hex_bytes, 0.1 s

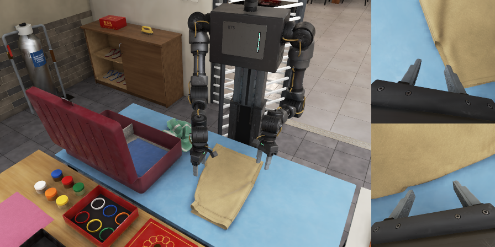R 38 1041 1076, 0 100 0, -44 -1 -90, 85. L 338 993 1043, -12 96 -24, -42 17 89, 52. Base. Camera 1104, -2 58 81, 100 3 0

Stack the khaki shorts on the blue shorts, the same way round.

80C7DC7FF8008008003A58317FD8237E57EE873871800800800
